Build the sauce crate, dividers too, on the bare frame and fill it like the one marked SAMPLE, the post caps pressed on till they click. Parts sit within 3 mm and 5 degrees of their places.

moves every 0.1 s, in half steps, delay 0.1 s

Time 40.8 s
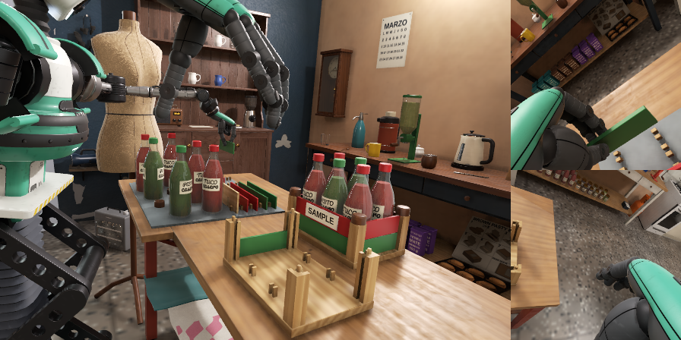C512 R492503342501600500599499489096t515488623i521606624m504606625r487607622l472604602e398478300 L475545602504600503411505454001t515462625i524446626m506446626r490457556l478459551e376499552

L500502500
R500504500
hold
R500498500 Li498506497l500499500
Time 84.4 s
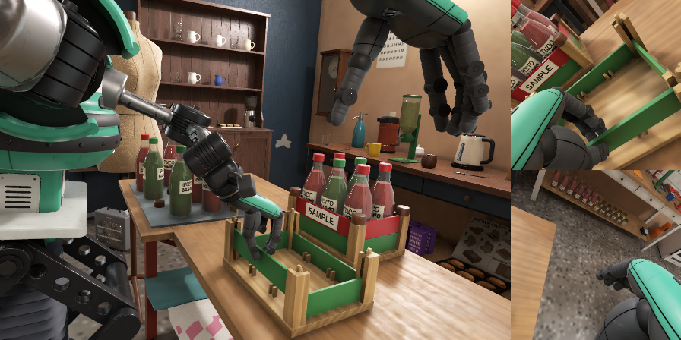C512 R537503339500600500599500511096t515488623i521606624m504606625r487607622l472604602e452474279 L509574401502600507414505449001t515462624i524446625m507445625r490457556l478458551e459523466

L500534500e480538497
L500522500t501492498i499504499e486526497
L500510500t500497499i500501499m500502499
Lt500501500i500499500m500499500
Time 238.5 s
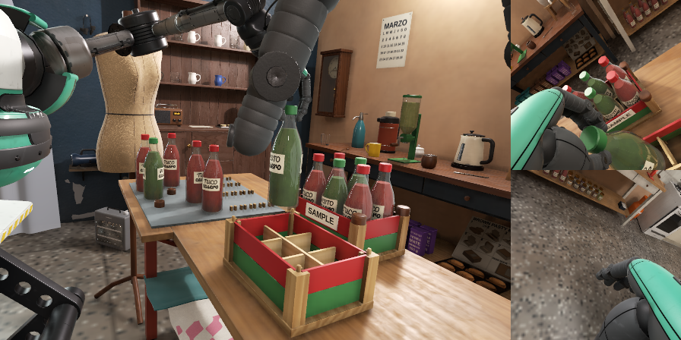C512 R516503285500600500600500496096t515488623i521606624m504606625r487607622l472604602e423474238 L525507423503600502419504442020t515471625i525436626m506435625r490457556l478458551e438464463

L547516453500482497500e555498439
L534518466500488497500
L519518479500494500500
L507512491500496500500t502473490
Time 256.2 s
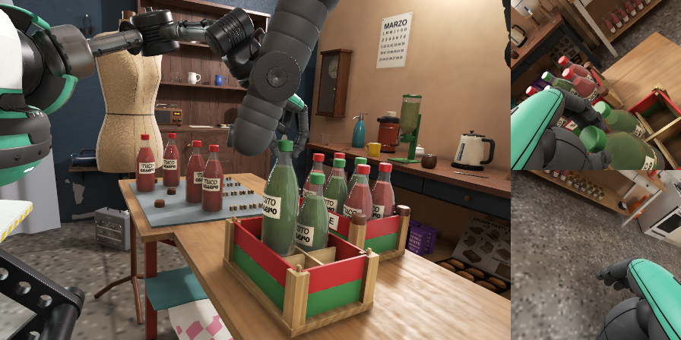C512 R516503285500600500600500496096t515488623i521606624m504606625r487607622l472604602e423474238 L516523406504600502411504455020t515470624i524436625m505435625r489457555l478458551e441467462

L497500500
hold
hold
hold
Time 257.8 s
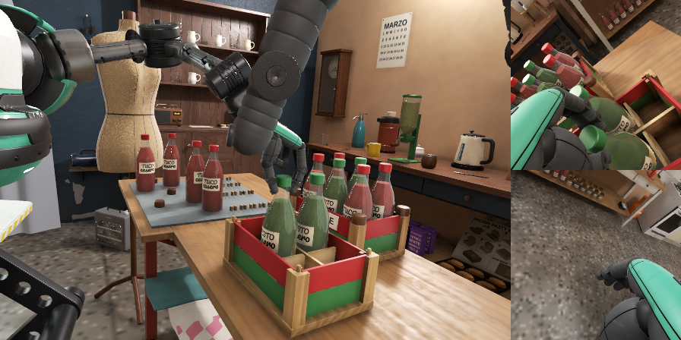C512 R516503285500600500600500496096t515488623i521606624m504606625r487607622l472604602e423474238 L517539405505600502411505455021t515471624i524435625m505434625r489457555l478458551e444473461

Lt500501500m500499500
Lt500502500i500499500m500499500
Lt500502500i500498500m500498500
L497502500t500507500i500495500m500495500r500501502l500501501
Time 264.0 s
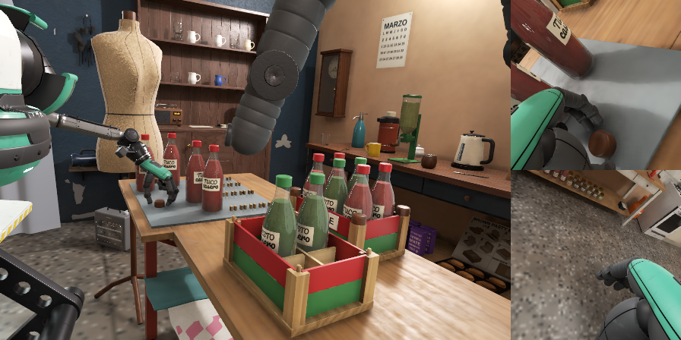C512 R516503285500600500600500496096t515488623i521606624m504606625r487607622l472604602e423474238 L428586515501600500400501501040t515481624i523425625m506426626r490460566l479461560e343513466

Lt501482496i499508498m500508497r500500498l500499498
Lt500499500i500504500m500503500r500501500l501500500
Lt500504501i500504501m500499501r500500501
Lt500490498i500504499m500505499r500499500l501500500
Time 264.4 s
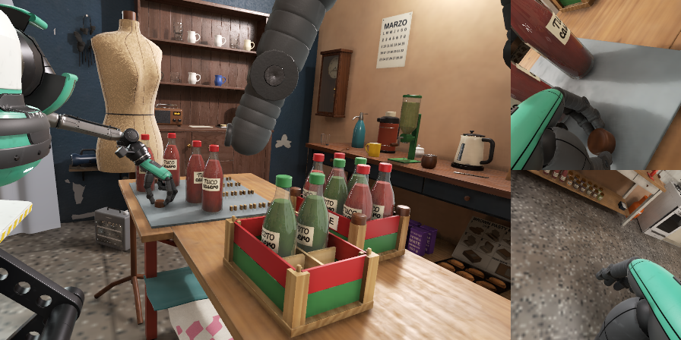C512 R516503285500600500600500496096t515488623i521606624m504606625r487607622l472604602e423474238 L428586515501600500400501501028t515474624i523431625m506431625r490460565l479461559e343513466

Lt503472491i499509497m500511496r500500497l500500498
Lt503471490i499511496m499512495r500500497
Lt502477492i498513496m499513495r500500497l501500497
Lt501479493r500500497
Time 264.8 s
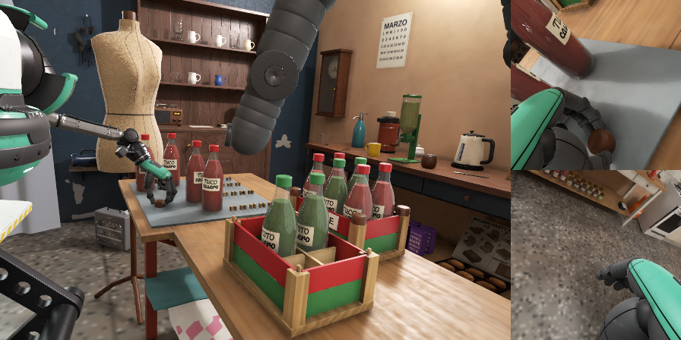C512 R516503285500600500600500496096t515488623i521606624m504606625r487607622l472604602e423474238 L428586515501600500400501501025t516471624i524432625m506431625r490460563l479461557e343513466

L500486500t501481494i498512497m500512496l501499497
L501464498t501481494i499511497m500511496r500500497e494498495
L509442489t501482495i499510498m500510497l500500498e487494490
L518430474500502500500t501483495i499509498r500499497l500500498e489488494
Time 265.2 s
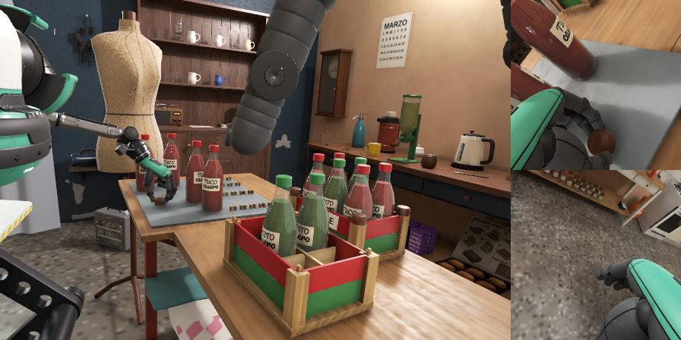C512 R516503285500600500600500496096t515488623i521606624m504606625r487607622l472604602e423474238 L429580514501600500400501501025t515472624i524433625m506432625r490460560l479460554e342512465

L530426455500504500500t501484496m500509497l500500498e489486494
L542432437500504500500t501483495r500499498l500499498
L552438424500504500500t501482495m500510497
L556442419499504502500t501481494r499499499l500499499
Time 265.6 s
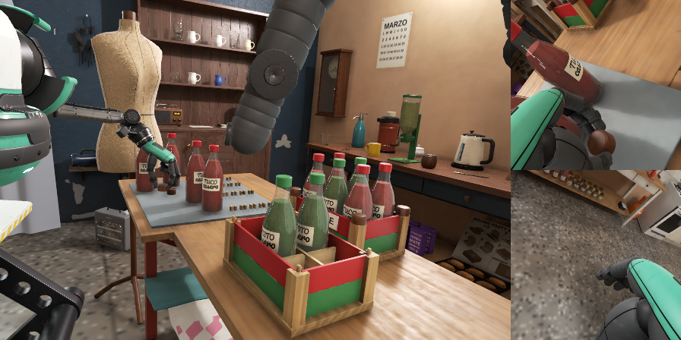C512 R516503285500600500600500496096t515488623i521606624m504606625r487607622l472604602e423474238 L436565502501600501400501503025t515473624i524433625m506432625r490459557l479460552e340509464

L556440419497504500500t501482495l500499499e510490513
L555440421498504499500t501483495m500509497r499499499e512492514
L555440421498506499500i499508498r500499499e521492522
L556442419500506500500t501484496e528486529
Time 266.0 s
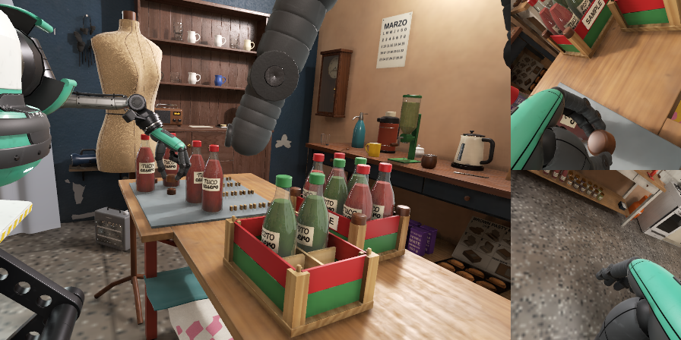C512 R516503285500600500600500496096t515488623i521606624m504606625r487607622l472604602e423474238 L448553486501600500400501506025t515473624i524433625m506432625r490458556l478459551e343506467

L556440419500504500500e537486534
L556440419500504500500m500508497e544486537
L556442419498504499500
L557446418498504499500
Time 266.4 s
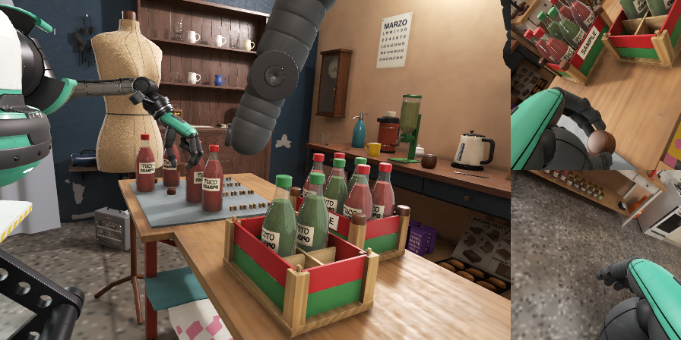C512 R516503285500600500600500496096t515488623i521606624m504606625r487607622l472604602e423474238 L459541469501600501400501509025t515473624i524433625m506432625r490458556l478459551e352503475

L557450418500506500500t501485496i499507498r500499500
L558452413500506500500
L559458412498504499500
L560462410498504499500
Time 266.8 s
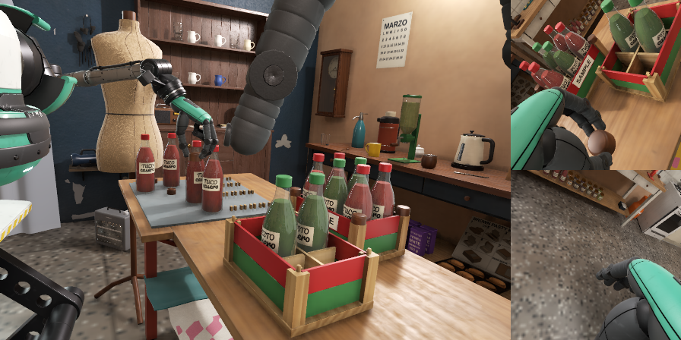C512 R516503285500600500600500496096t515488623i521606624m504606625r487607622l472604602e423474238 L469532453501600501401501512025t515473624i524433625m506432625r490457556l478459551e368495484

L562468411500506500500
L563472410500506500500
L562478409498504499500e613444502
L563480407498504499500e613444492
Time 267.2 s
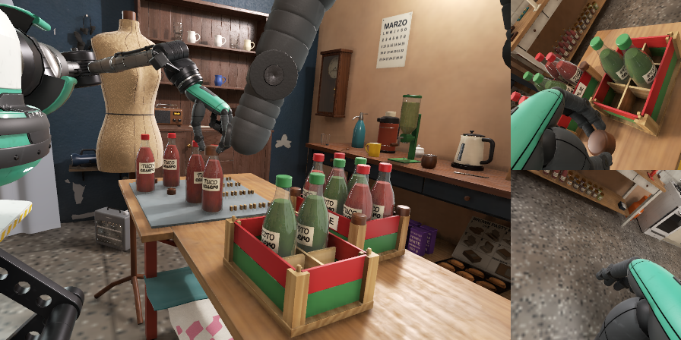C512 R516503285500600500600500496096t515488623i521606624m504606625r487607622l472604602e423474238 L482526435500600501401500516025t515473624i524433625m506432625r490457556l478459551e391484487

L563484407500506497500e616448479
L563492407e615460471
L566494407498504499500e608460463
L563498407498506499500e607468452
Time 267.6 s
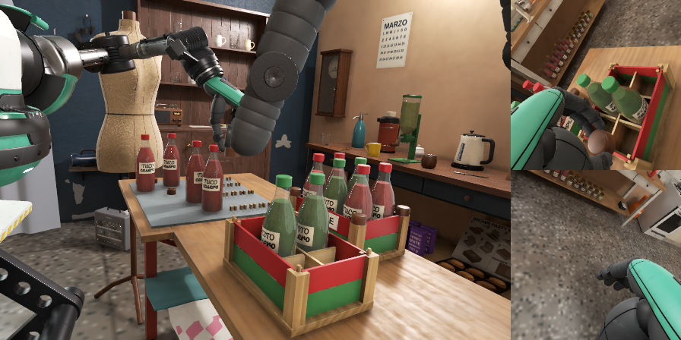C512 R516503285500600500600500496096t515488623i521606624m504606625r487607622l472604602e423474238 L495523415501600501402501519025t515473624i524433625m506432625r490457556l478459551e415474481

L563500407500506500500e602474445
L565498408501506498500e597482439
L565502408500504497500e590484431
L565506408498504499500
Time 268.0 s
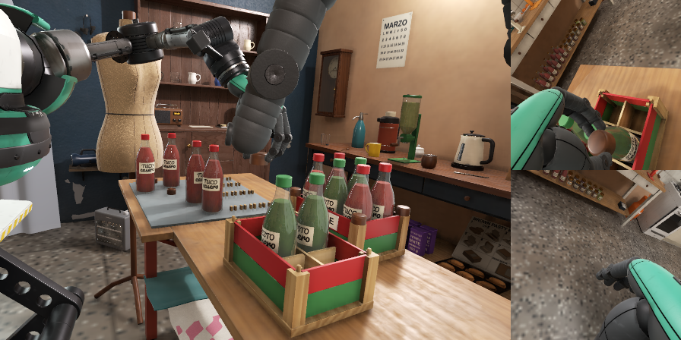C512 R516503285500600500600500496096t515488623i521606624m504606625r487607622l472604602e423474238 L510523394500600501403500523025t515473624i524433625m506432625r490457556l478459551e436470468

L560520415498504499500
L554542425500504497500
L543564442500504497500
L528582464e538532461
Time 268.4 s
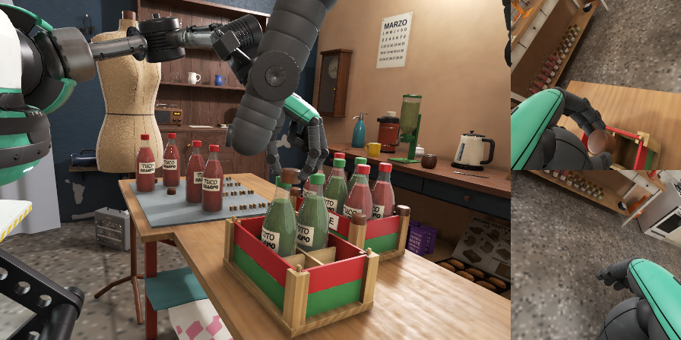C512 R516503285500600500600500496096t515488623i521606624m504606625r487607622l472604602e423474238 L520529379500600501403500526025t515473624i524433625m506432625r490457556l478459551e450473454

L516590482e524536479
L507594495e516542492
L502584501e512538494
L499570504
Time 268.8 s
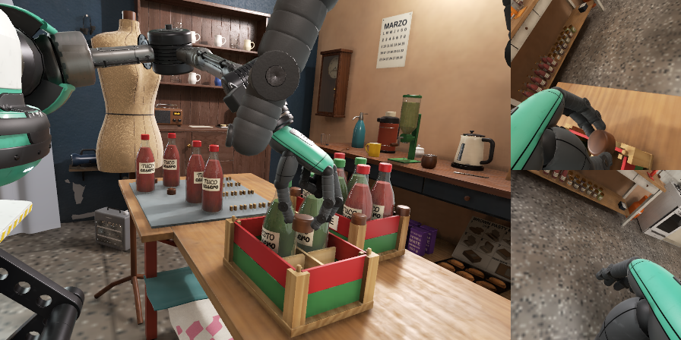C512 R516503285500600500600500496096t515488623i521606624m504606625r487607622l472604602e423475238 L523549375500600501404500526025t515473624i524433625m506432625r490457556l478459551e454481450

L500540503
L498524503
hold
hold
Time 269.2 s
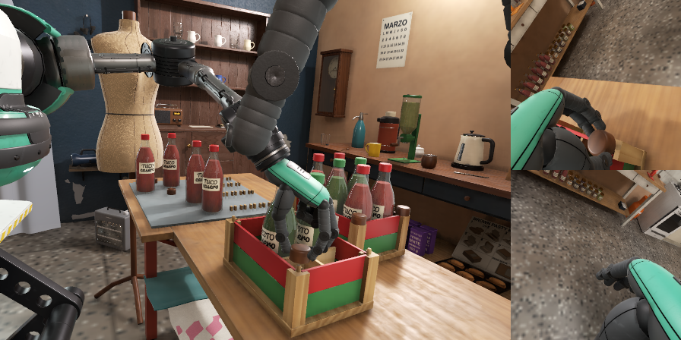C512 R516503285500600500600500496096t515488623i521606624m504606625r487607622l472604602e423474238 L523555375501600500404501526025t515473624i524433625m506432625r490457556l478459551e454483450

L500498500
L498502499
L497506498
L495510496
L498508499
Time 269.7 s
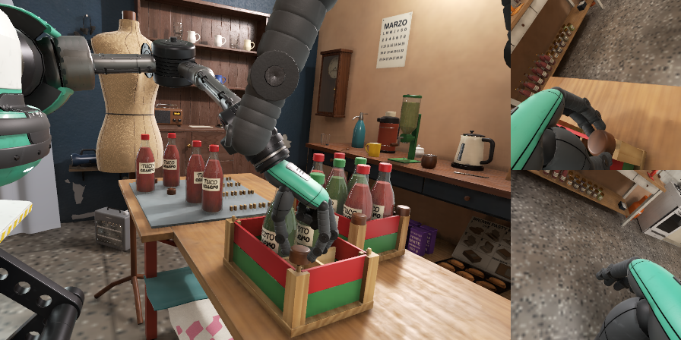C512 R516503285500600500600500496096t515488623i521606624m504606625r487607622l472604602e423474238 L523556375501600501404501526025t515473624i524433625m506432625r490457556l478459551e455484450

L502506501
L503504502
L502506501
L499506502
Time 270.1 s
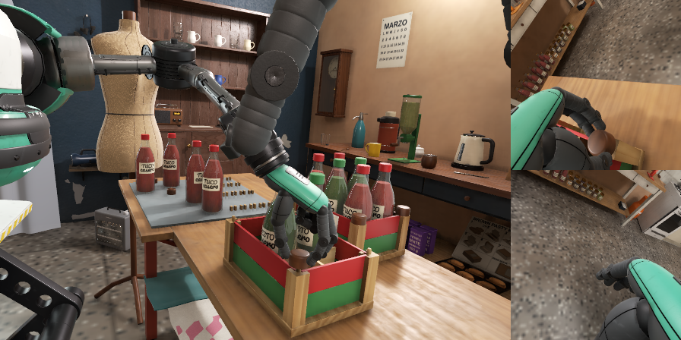C512 R516503285500600500600500496096t515488623i521606624m504606625r487607622l472604602e423474238 L523557375501600500404501526025t515473624i524433625m506432625r490457556l478459551e455485450

L499508502t502474491i498512497m500513495l500500501
L500508500t504463483i498518494m500519491
L500508500t504462483
L498508499t504462483i497520494m499521491
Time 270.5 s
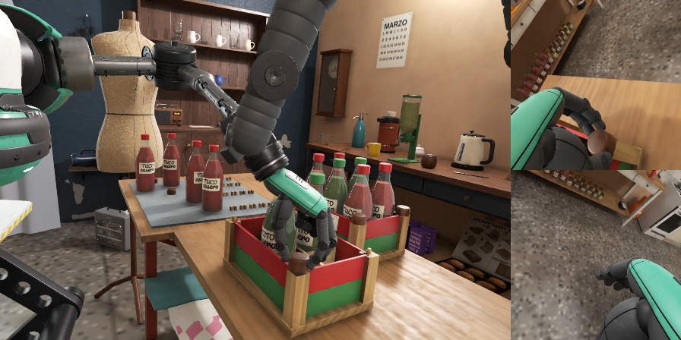C512 R516503285500600500600500496096t515488623i521606624m504606625r487607622l472604602e423474238 L523559375501600501404501526024t515472624i524433625m506432625r490457556l478458551e455486450

L498510499l500500499
L500512500i497519493
L499514502
L499516502
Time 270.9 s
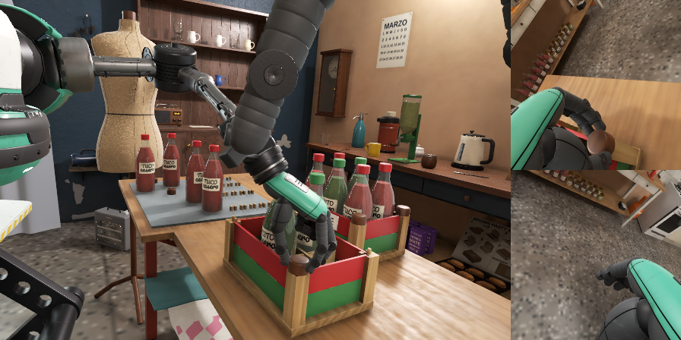C512 R515503285500600500600500496096t515488623i521606624m504606625r487607622l472604602e423474238 L523560375502600500404501526023t515472624i524434625m505433625r490457556l478458551e455487450

L499518502
hold
Lt505461482i497518494
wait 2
L500506500
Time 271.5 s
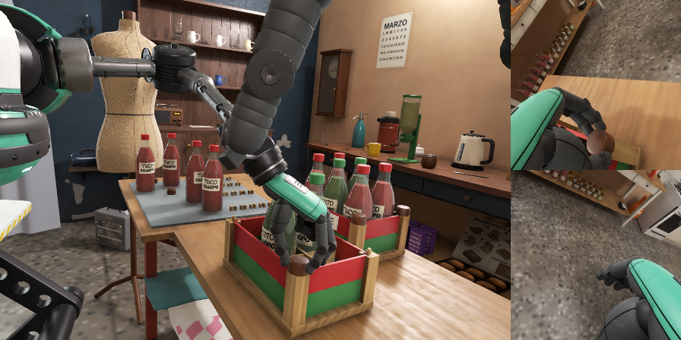C512 R515503285500600500600500496096t515488623i521606624m504606625r487607622l472604602e423474238 L523560375502600500404502526023t515472624i524434625m505433625r490457556l478459551e455487450

L500500500t504470488i498514496m500515494
L500500500t501489497i499505498m500506498
Lt500501500i500499500m500499500
Lt500501500i500499500
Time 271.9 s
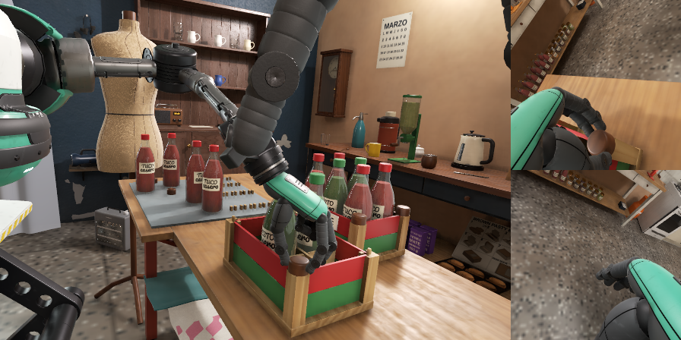C512 R516503285500600500600500496096t515488623i521606624m504606625r487607622l472604602e423474238 L523560375501600501404501526026t515473624i524433625m505432625r490457556l478459551e455487450

L499498502i500499500m500499500
L499492502
L500484500e500484497
L500480500
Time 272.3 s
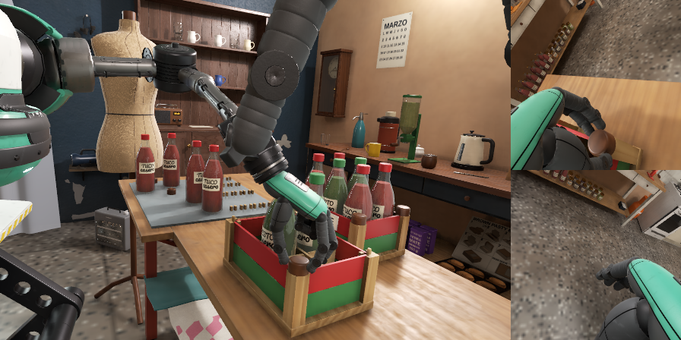C512 R516503285500600500600500496096t515488623i521606624m504606625r487607622l472604602e423474238 L523559375501600501404501526029t515474624i524431625m505430625r490457556l478459551e455485450

L498480499i500501500
L500486500t500501500i500501500m500501500r500501502l500501501
L500494500m501502500r500502506l501502505
Lr500501504l501501504
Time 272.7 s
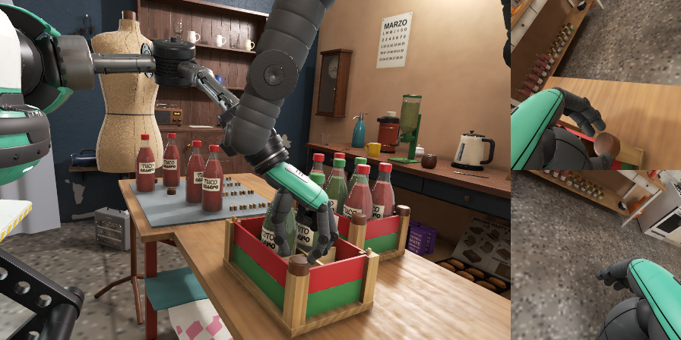C512 R516503285500600500600500496096t515488623i521606624m504606625r487607622l472604602e423474238 L523556375501600501404501526027t515474624i524432625m505431625r490458558l478460552e455484450

Lm501501500r500502506l500500504
L500496500r500501505l501501504
L500474500i500499500r500502503l501501504
L499446502t500503500i500496500m500496500r500500502
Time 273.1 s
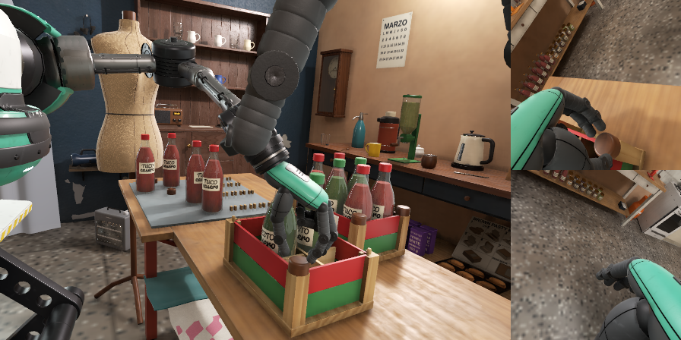C512 R516503285500600500600500496096t515488623i521606624m504606625r487607622l472604602e423474238 L523553375501600500404501526028t515475624i524432625m506432625r490460565l479461558e454483450

L499416502t500508500i500491500m500491500r500500501l500500502
L498398506l500500501e484448508
L491390518500496500500
L482398536500492500500
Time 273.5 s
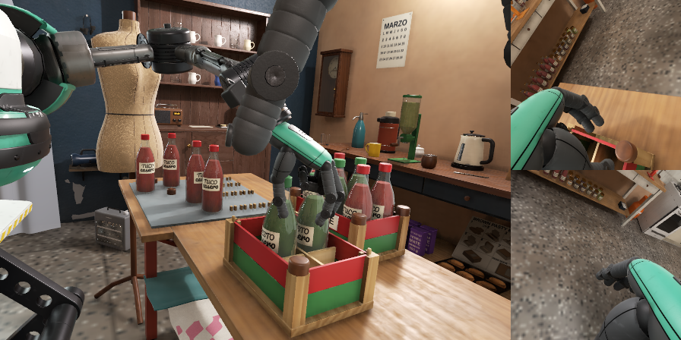C512 R516503285500600500600500496096t515488623i521606624m504606625r487607622l472604602e423474238 L521532377502600500403501524044t514482624i524424625m506424625r490460566l479461560e451474453

L469420562500486500500
L459446585502482501500e440472557
L452472600502478501500e431486565
L450490603500476500500e426496564
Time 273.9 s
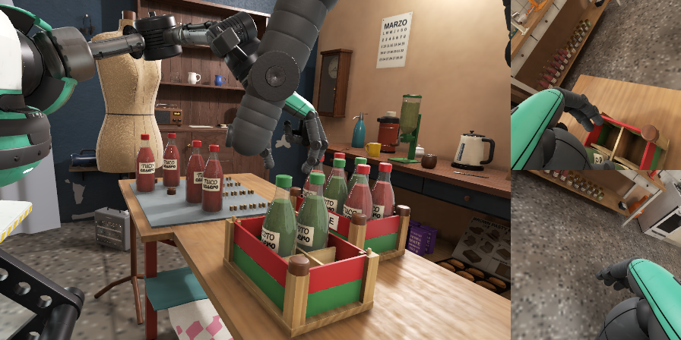C512 R516503285500600500600500496096t515488623i521606624m504606625r487607622l472604602e423474238 L514522392502600501401502514044t514483624i524423625m506423625r490460566l479461560e439468464

L450500603500476500500e422506563
L448502604502476501500e419510558
L448504604500476503500e418520553
L450502606500476503500e413524549
